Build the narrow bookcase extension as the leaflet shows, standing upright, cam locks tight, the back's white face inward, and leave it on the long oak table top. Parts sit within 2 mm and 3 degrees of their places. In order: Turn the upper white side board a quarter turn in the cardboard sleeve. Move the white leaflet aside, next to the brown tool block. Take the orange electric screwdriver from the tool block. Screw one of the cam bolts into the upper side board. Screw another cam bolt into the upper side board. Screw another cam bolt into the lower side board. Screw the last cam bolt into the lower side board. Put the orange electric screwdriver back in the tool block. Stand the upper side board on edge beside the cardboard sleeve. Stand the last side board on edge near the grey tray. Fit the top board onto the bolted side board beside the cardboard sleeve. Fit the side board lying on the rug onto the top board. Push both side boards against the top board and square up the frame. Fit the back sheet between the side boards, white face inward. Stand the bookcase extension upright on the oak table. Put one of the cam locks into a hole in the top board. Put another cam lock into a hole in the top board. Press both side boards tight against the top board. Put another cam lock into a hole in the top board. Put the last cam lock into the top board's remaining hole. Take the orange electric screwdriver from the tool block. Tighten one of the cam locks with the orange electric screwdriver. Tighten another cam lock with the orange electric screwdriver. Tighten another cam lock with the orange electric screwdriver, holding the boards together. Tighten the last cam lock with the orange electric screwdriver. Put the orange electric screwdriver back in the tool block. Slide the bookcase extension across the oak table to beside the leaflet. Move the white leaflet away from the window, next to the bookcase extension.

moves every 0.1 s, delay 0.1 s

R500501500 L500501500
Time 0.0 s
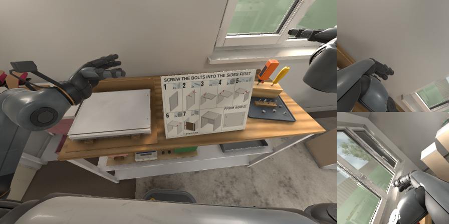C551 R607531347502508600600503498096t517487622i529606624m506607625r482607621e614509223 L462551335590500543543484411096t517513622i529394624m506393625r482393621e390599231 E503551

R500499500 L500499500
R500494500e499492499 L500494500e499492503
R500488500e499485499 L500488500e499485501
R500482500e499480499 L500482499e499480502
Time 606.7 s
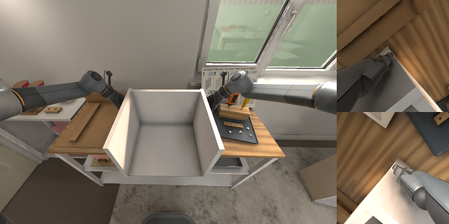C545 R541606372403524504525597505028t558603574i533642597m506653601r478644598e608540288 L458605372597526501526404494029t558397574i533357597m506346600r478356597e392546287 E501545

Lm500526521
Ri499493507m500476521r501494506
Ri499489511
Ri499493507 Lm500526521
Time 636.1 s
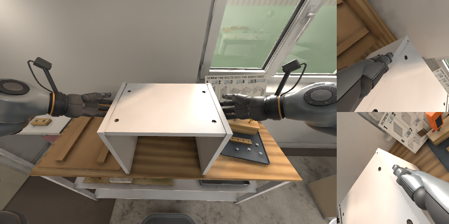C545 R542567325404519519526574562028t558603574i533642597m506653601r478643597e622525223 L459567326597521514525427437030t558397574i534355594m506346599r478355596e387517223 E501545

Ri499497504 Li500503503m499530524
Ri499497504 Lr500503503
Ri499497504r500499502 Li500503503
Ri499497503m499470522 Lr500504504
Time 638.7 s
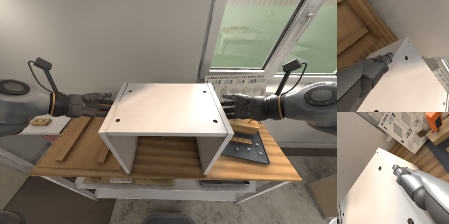C545 R542567325404519519527574562030t558603574i533644595m506655599r478645596e622525223 L459567326597520514524426437028t558397574i533358597m506347602r478357599e387517223 E501545

Ri498496504m499470524r501497503 Lm499527521r500502502
Ri498497504 Lm499527521
Ri499497503m499469524 Li499504504m499527521
Ri498496504m499469524 Lm499526521r500502501
Ri499497503m499469524r501497504 Lm499526521
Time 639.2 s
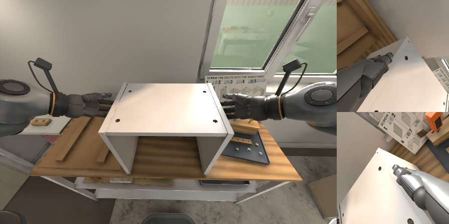C545 R542567325404519519527573562029t558603574i533644596m506654600r478645596e622525223 L459567326597520514524426437027t558397574i533358597m506348602r478357599e387517223 E501545

Ri498496504m499469524 Lm499526521r500501501
Ri498496505m499469524 Li499504504r500501501
Ri498496505m499469524 Lm499527521
Ri498496505m499469524
Ri498496504m499469524 Li499505505m499527522r500502502
Ri498496504m499469524 Li499505506m499527522r500501502
Ri498496504m499469524 Lm499527522
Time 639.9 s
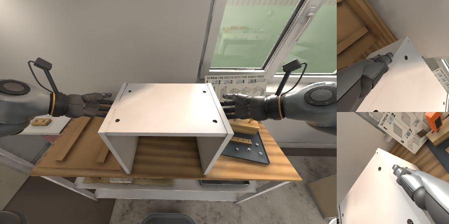C545 R542567325404519519527574562029t558603574i533643596m506654601r478644597e622525223 L459567326597520514524426437028t558397574i533358596m506347601r478357597e387517223 E501545

Ri498496504m499469524 Lm499527522r500502502
Ri498496504m499468524 L517504497i499505505m499527522r500502502
Ri498496505m499468524 Lm499528522
Ri498495505 Li499505505m499528522
Ri498495505m499469523 Lm499528522
Ri498496504m499469523 Li499505506m499528522
Ri498495505m499469523 Lm499528522r500501501
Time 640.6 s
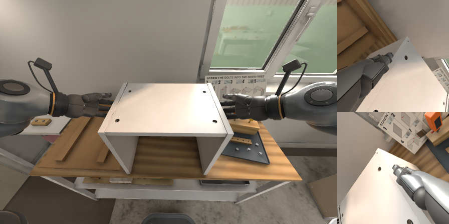C545 R542567325404519519527574562028t558603574i533642597m506653601r478644597e622525223 L459567326597520514524426437028t558397574i533357596m506347601r478356597e387517223 E501545

Ri498495506 Lm499528522
Ri498495506m499470523 Lm499528522
Ri498495505m499470523 Li499505505m499528522
Ri498497504 Lm499528522
Ri498497504 Lm499528522
Ri498497504 Lm499528522
Ri498497504m499470523r500498501 Lm499528522
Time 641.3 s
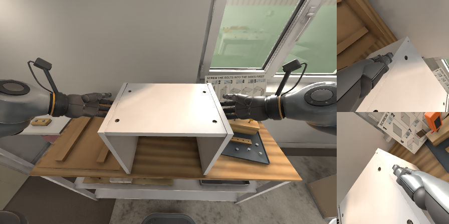C545 R542567325404519519527574562028t558603574i533642597m506653601r478644598e622525223 L459567326597520514524426437028t558397574i533357596m506347601r478356597e387517223 E501545

Ri499498503 Li499504505m499528522
Ri498496504m499471523 Lm499528522r500500501
Ri498494506r500499502 Lm499528522
Ri498493507m499470523r500500501 Lm499528522
